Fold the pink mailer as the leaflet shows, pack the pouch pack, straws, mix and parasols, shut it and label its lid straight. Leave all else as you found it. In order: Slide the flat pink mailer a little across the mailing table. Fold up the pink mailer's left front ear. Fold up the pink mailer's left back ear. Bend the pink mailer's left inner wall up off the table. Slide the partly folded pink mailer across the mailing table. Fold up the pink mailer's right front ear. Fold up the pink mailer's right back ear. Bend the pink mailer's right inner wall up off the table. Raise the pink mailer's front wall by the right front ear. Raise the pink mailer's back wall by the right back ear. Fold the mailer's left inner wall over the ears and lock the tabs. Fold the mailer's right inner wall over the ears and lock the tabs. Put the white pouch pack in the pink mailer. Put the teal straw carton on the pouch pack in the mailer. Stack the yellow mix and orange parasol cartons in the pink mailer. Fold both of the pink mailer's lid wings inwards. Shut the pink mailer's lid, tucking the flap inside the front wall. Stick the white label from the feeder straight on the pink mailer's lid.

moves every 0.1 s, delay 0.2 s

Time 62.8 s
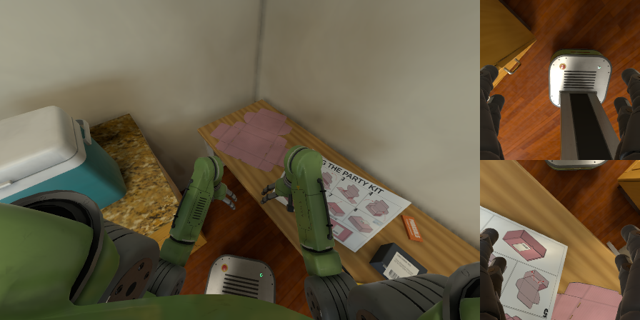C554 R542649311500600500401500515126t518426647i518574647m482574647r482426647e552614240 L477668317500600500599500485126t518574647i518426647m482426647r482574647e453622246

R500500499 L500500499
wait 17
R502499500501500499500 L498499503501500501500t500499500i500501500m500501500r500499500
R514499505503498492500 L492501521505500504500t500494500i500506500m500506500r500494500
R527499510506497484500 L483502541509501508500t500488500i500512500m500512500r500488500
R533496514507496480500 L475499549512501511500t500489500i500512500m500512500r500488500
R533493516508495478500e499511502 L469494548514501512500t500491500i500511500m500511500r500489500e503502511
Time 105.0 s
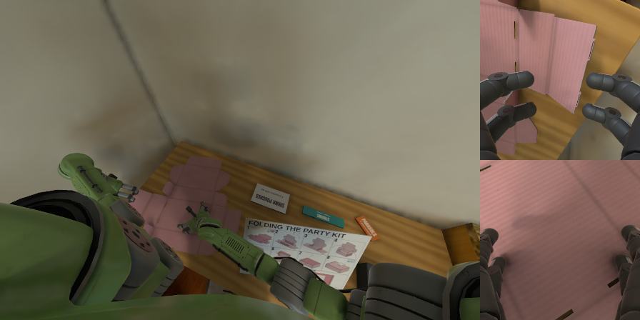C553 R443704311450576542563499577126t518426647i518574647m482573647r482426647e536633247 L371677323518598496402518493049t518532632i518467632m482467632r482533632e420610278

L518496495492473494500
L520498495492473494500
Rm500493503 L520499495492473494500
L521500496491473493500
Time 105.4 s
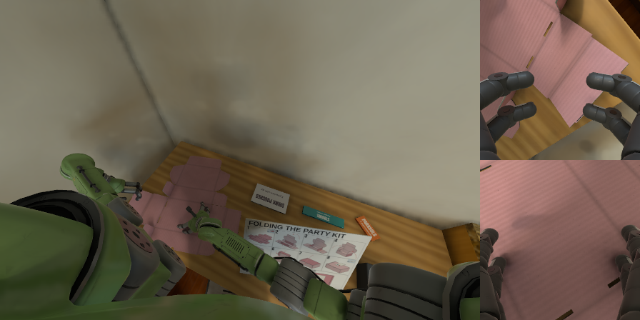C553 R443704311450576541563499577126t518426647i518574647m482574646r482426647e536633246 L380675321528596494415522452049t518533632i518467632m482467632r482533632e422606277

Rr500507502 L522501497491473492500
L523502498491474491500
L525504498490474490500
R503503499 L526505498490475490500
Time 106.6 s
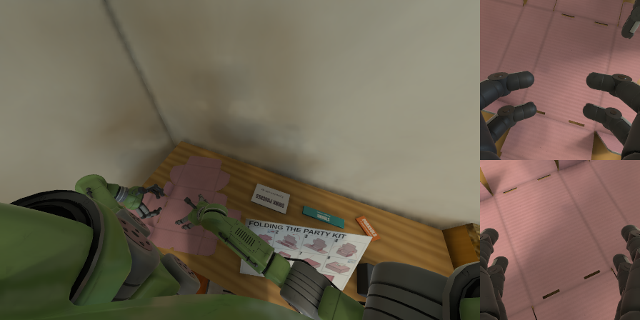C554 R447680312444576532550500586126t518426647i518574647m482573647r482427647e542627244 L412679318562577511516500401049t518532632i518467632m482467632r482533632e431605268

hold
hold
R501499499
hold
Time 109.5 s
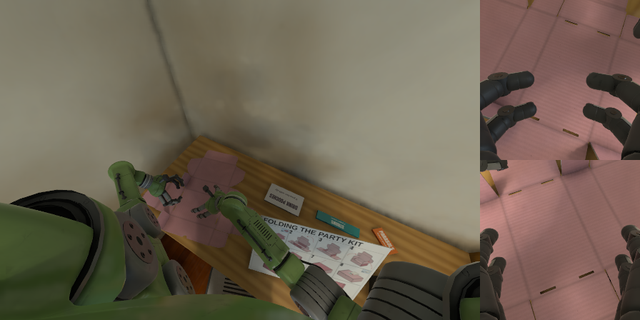C554 R465679322448577538560501580126t518426647i518574647m482574647r482426647e548626240 L431679333564577503506499400049t518532632i518467632m482467632r482533632e436606273

R517499507501503500500 L518499511500503500500 B494504516
R519500507501504500500 L520499511500503500500 B494505517
R519499506500504500500 L521499511501503500500 B494505517
R519500507500504500500 L520499512501503500500 B494505517
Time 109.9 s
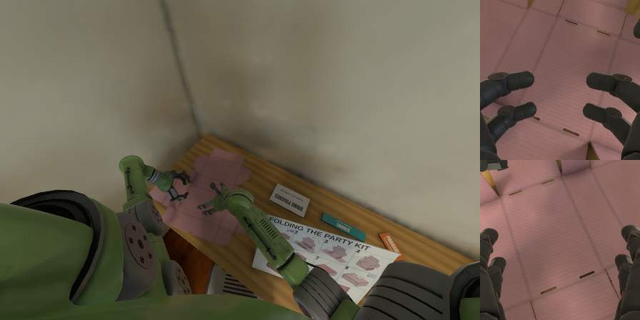C554 R472679326450576541563500578126t518426647i518574647m482574647r482426647e550626239 L439679337564577500501499400049t518532632i518467632m482467632r482533632e438606276

R519500507500503499500 L520499511500503500500 B494505517
R519500506500503499500 L522500510500504500500 B494505518
R519500506500504500500 L522499511501504500500 B494505518
R520499506500504500500 L521499510501503500500 B494505518
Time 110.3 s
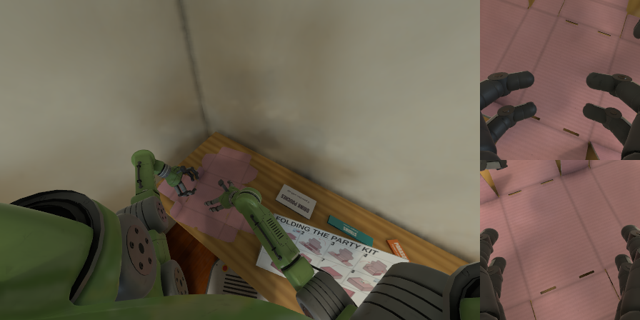C554 R480679330452577543567500574126t518426647i518574647m482574647r482426647e551626237 L447679343564577497496499400049t518532632i518467632m482467632r482533632e440606279

R520499506501504500500 L521499510500503500500 B494505517
R519499505501504500500 L521499509500503500500 B494505516
R518500504500503500500 L520499508500503500500 B494505516
R517499504500503500500 L519499508500503499500 B495504516
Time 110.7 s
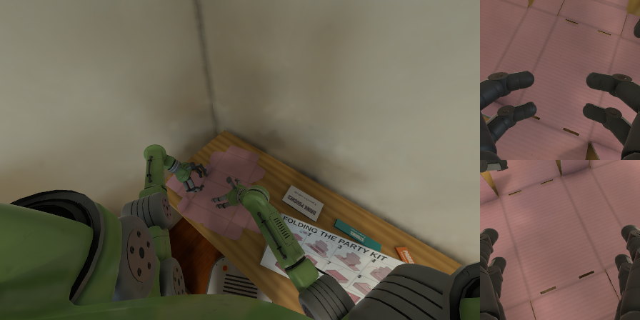C554 R488679333455576546571500570126t518426647i518574647m482574647r482426647e552626235 L456679348564577494491499400049t518532632i518467632m482467632r482533632e442606283

R517499504500503500500 L518499508501503499500 B495504515
R516499504500503500500 L518499507501502500500 B495504514
R515500503500503500500 L517499505500502500500 B496504513
R513500502 L515499504500502500500 B496503511
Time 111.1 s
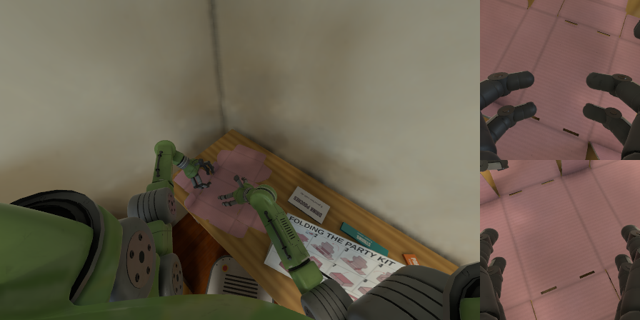C554 R496679335457577548574500567126t518426647i518574647m482574647r482426647e553626234 L464679352564577491486500401049t518532632i518467632m482467632r482533632e444607286

R512500502500502500500 L513499505500502500500 B496503510
R511499502500502500500 L511499504500502500500 B497503509
R509499501501502500500 L510499502 B498502508
R507499501 L508500502501501500500 B498502506
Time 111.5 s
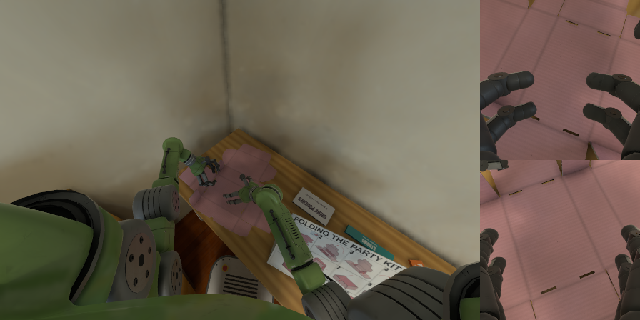C554 R501679336458577549576501565126t518426647i518574647m482574647r482426647e553626233 L470679354563577488483499401049t518532632i518467632m482467632r482533632e446607290

R506499500500501500500 L507500501 B498501505
R504499500 L504499500500501500500 B499501503
R502500499 L502499499
hold
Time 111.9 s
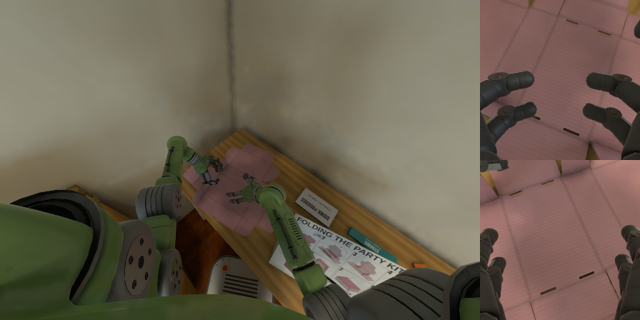C554 R504679337459576550578500563126t518426647i518574647m482574647r482426647e554626232 L474679355563577488481500402049t518532632i518467632m482467632r482533632e447607290

hold
hold
hold
hold
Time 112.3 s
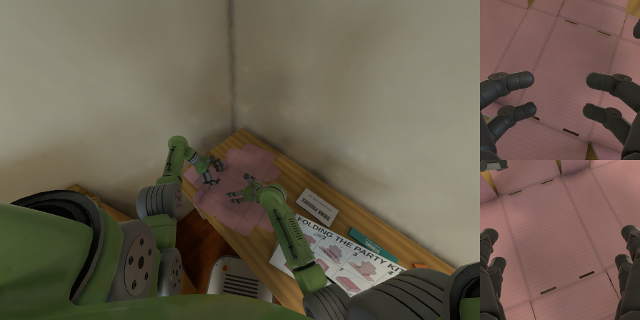C554 R504679337459576550578500563126t518426647i518574647m482574647r482426647e553626232 L474679355563577487481500402049t518532632i518467632m482467632r482533632e447607291

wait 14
Lt500501500r500500501
Lt500505504i500495505m500495505r500505505
Lt500515511i500482513m500482513r500517513
Lt500530515i500473515m500473515r500527515
Lt500531510i500469510m500469510r500530510
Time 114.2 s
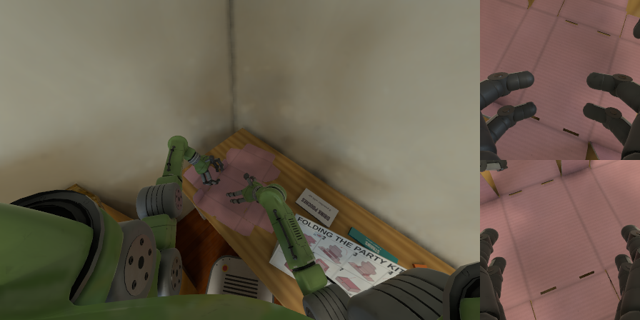C554 R504679337459576550578500563126t518426647i518574647m482574647r482426647e553626232 L474679355563577487481500402055t518535635i518464635m482464635r482536635e447607291

Lt500525503i500480504m500480504
Lt500513500i500486500m500486500r500514500
Lt500506499r500507499
Li500496499m500496499
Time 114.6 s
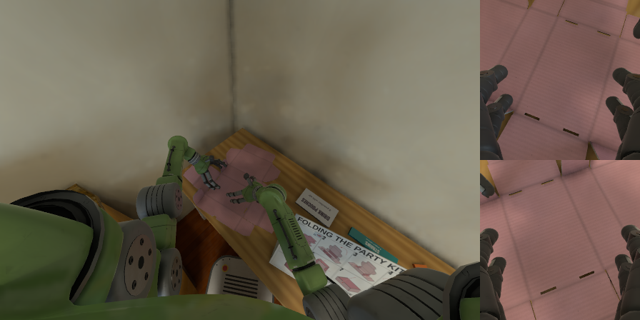C554 R504679337459576550578500563126t518426647i518574647m482574647r482426647e553626232 L474679355563577487481500402123t518570647i518431647m482431647r482568647e447607291

R499499499 L501503498
R495499499 L506521496
R490499499 L510540494
R487500499 L508546495
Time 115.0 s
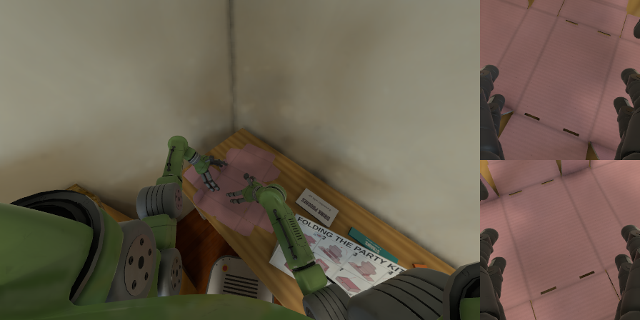C554 R503679337459576550578500563126t518426647i518574647m482574647r482426647e553626233 L474681355563577488481500402126t518574646i518426647m482426647r482574646e448608291

R487500499 L503543497
R487500499 L501532498
R487499498 L500521499
R487499498 L500515499
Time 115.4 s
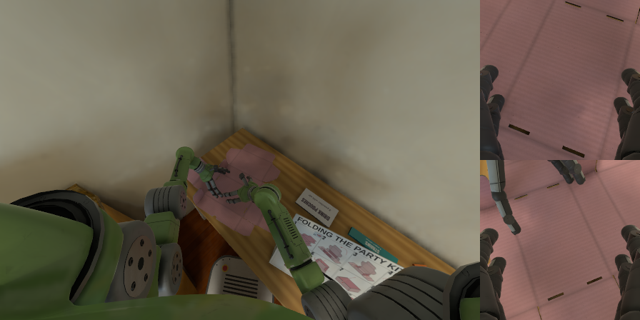C554 R498679337459576550578500563126t518426647i518574647m482574647r482426647e553626235 L477700353563576487481499402126t518574646i518426646m482426646r482574646e448616294

R487499499500501500500 L499513499
R488499499 L494511497
R487500500 L487510495r500498501
R486500501 L480510495
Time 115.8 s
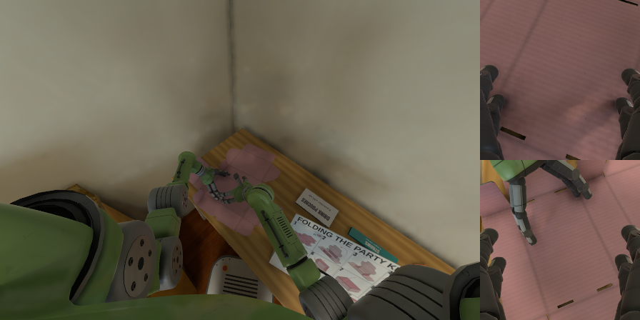C553 R492679337460577550578500562126t518426647i518574647m482574647r482426647e551626238 L476704355563576488481500402126t518574646i518426646m482426647r482576645e447618297

R485501501 L475510496
R484501501 L472510496r500497501
R485500501 L471510495r500497502
R485500500 L471510494501502500500
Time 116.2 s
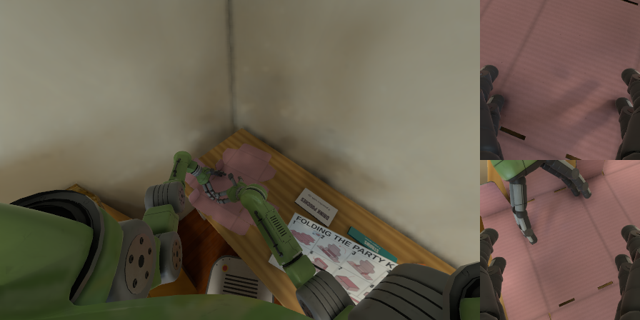C553 R486679337460576550578500562126t518426647i518574647m482574647r482426647e549626240 L468704355563577488482500402126t518574646i518426646m482426646r482575646e442617299

R486500501 L473510494r500497502
R491500501 L477510495m500500501r500496502
R496500500 L482510495
L491510495
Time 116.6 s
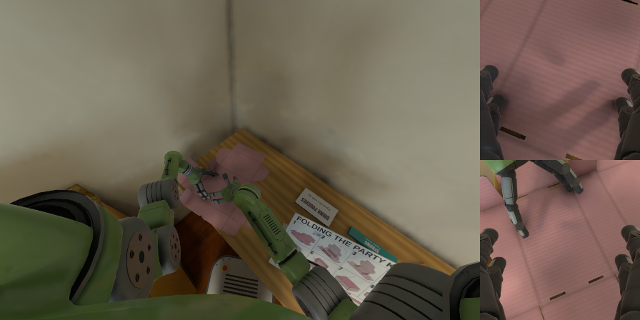C553 R480679337460576550578500562126t518426647i518574647m482574647r482426647e548626242 L457704355563577487481499402126t518574646i518426646m482426646r482575646e437616301

L500510494
Le505527485
Lr500496501e504527486
hold
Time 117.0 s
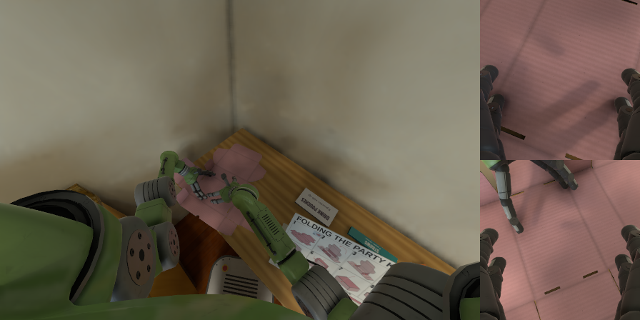C553 R480679337460576550578500562126t518426647i518574647m482574647r482426647e548626242 L455704355562577487481499402126t518574646i518426646m482426647r482575647e437616301

Le504527487
L501510495m500501500r500496502
Le503528487
R499501502 Lm500502499e503528487
R498502503 Lr500495502e503527487
R498501503
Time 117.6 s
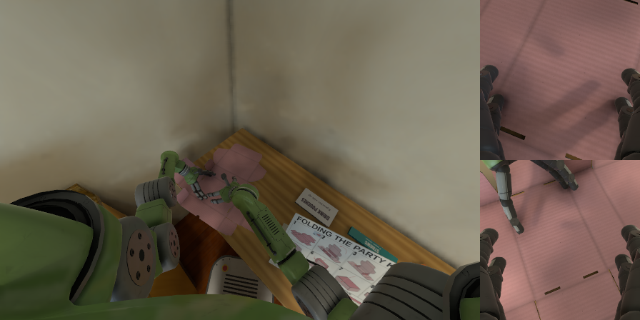C553 R480679337460577550578500562126t518426647i518574647m482574647r482426647e548626242 L455704355562577487481499402126t518574646i518426646m482426646r482575646e437616301

Lr500494502e503528486
R499500500 Lm500502501e503528486
Le503528486
Lm500502502
Lr500493503
R500500500t500503500i500498500m500498500r500502500 Lm500503502
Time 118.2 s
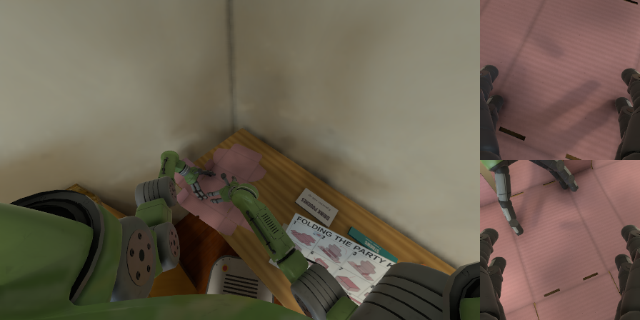C553 R480679338460577550578500562126t518426647i518574647m482574647r482426647e548626243 L455704355562577487481499402126t518574646i518426646m482425645r482575646e437616301

R504501497501493496500t500508500i500492500m500492500r500508500 Lm500503502
R509502493501485492500t500512500i500488500m500489500r500512500
R509503490501482491500t500511500i500489500m500490499r500511500
R506503488501482491500t500508500i500489500m500490499r500511500 Lr500493503
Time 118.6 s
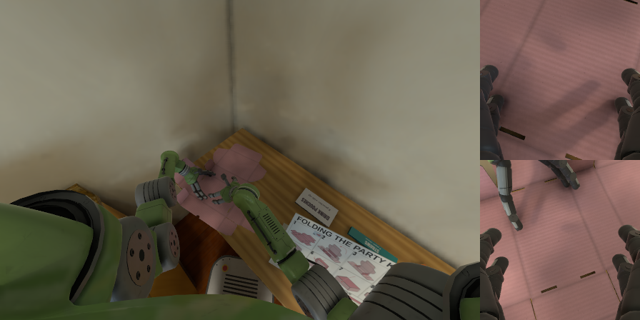C553 R482680336459578547571495570116t518434647i518566647m482566648r482434647e549626242 L455704355562577487481499402126t518574646i518426646m482425646r482575646e437616301

R504503488501482491500t500506500i500489500m500490500r500511500
R504502488501482491500t500505500i500489500m500489500r500511500
R504503488501482491500t500505500i500489500m500488500r500511500 Lr500492503
R504503488501482491500t500507500i500489497m500489499r500511497
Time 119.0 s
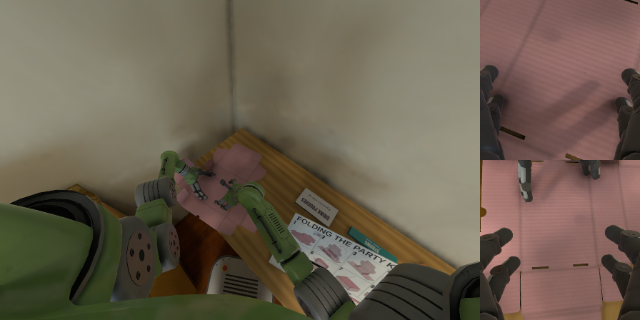C553 R485681330458583537548485587093t518443647i518553647m482554647r482447647e549626241 L455704355562577487481499402126t518574646i518426646m482426647r482575647e437616301

R504503488501483491500t500508500i500489493m500489493r500511493 Lm500503501
R504503488501483490500t500508500i500488487m500488488r500512487
R504503488501482490500t500508497i500495493m500491489r500505493
R504503488501482491500t500509493i500496493m500496493r500504493
